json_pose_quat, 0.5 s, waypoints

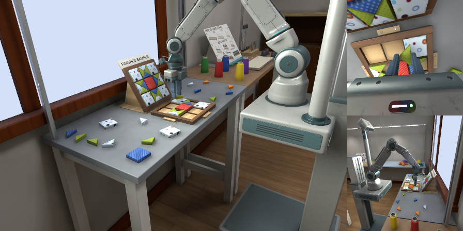R 502 170 903, -1 0 -100, -6 -100 0, 27. Base. Camera -170 1061 1300, 56 -72 -41, -80 -60 -4
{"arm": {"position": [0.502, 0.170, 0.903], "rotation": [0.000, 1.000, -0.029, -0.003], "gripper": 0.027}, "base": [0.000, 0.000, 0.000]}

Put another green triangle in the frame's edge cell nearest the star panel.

{"arm": {"position": [0.505, 0.186, 0.890], "rotation": [-0.002, 1.000, 0.030, -0.001], "gripper": 0.000}}
